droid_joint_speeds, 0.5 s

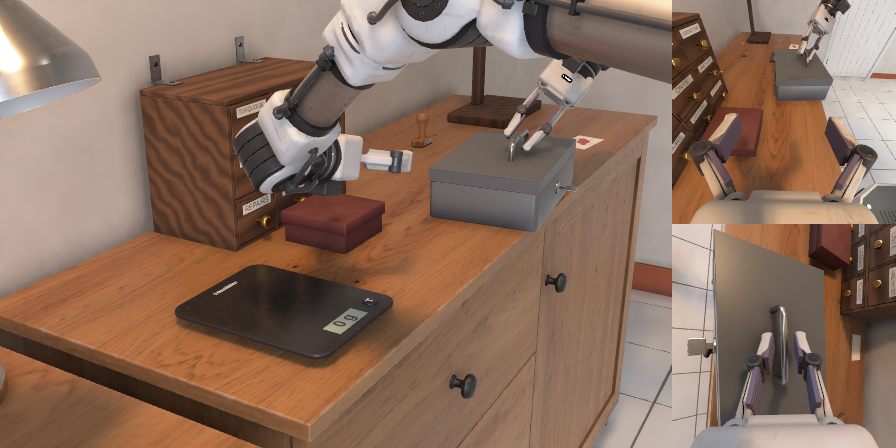R joints 127 50 76 23 -46 15, 608 -498 111, 42 55 -72, 83 9 55, 24. L joints 104 -18 56 94 -69 50, 677 -141 161, 2 -97 -26, -100 -2 0, 96. Torso joints 658. Camera 147 761 468, 51 -78 -36, -84 -54 -2

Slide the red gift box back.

[0.09, 0.06, 0.02, -0.13, -0.01, 0.11, 0.72, 0.00, 0.00, 0.01, 0.00, 0.00, 0.00, 0.00, 0.000]
